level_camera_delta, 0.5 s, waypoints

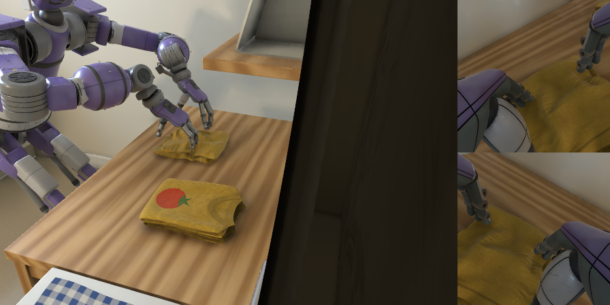R -144 531 1035, -4 98 21, 98 8 -20, 96, tips 15 -11 123, 21 105 125, 4 105 125, -13 106 121. L -110 529 1154, -14 98 -16, -93 -8 35, 96, tips 15 11 123, 21 -104 125, 4 -105 126, -13 -106 122. Base. Camera 592, 2 49 87, 100 -3 0

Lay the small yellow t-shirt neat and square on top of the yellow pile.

R520486488499500501460t500526501i500476501m500477500r500475500 L522487496501500501460t500473501i500521501m500522500r500521500
